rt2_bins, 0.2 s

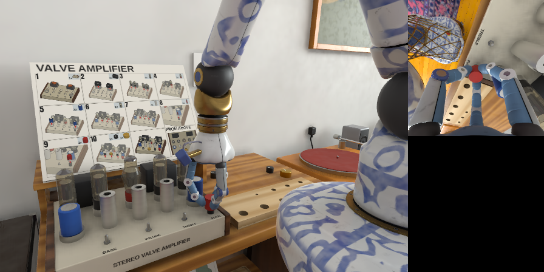R 336 199 887, -1 2 -100, 100 -9 -2, 17, tips 0 -16 145, 15 5 146, -14 10 145. Base. Camera -84 456 1151, 84 -48 -25, -49 -87 1

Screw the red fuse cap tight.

0 128 128 127 128 128 164 218 128 123 133 133 129 135 126 133 134 128 128 128
